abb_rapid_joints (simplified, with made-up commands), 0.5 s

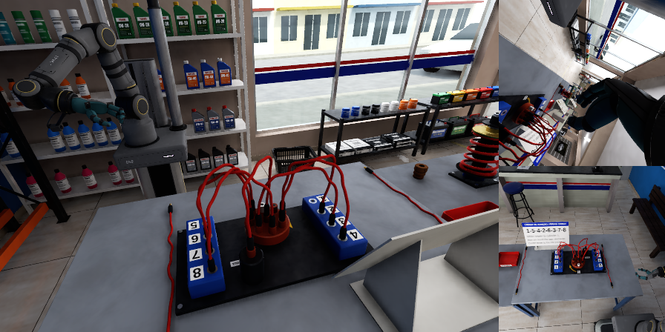R joints 30 6 0 115 -119 -100 -23, 400 18 329, 65 64 -41, -71 71 0, 28, tips 13 19 104, 17 60 105, 4 60 105. Torso joints 572. Base. Camera 1149 250 531, -86 19 -48, 24 97 -5
MoveAbsJ [30.2,6.1,-0.1,115.0,-119.4,-99.8,-22.5], v10, fine, tool0;
g_MoveTo 28.4;
Set_thumb [12.5,18.8,104.2];
Set_index [17.5,59.5,105.1];
Set_middle [4.1,60.2,104.7];
Set_torso [571.6];
Set_base [0.0,0.0,0.0];

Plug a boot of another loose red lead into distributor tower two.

MoveAbsJ [23.4,19.3,3.4,106.8,-127.6,-86.8,4.4], v200, fine, tool0;
g_MoveTo 29.0;
Set_thumb [12.6,18.7,104.2];
Set_index [17.5,59.4,105.1];
Set_middle [4.0,60.2,104.8];
